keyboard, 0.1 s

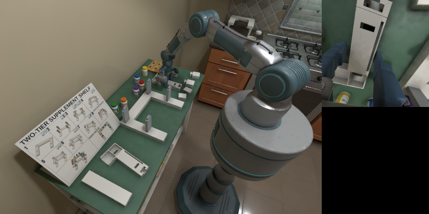R 70 818 1021, 0 100 0, -41 0 -91, 68. Base. Camera 844, 3 72 69, 100 -4 0

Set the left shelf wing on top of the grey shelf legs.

> f2
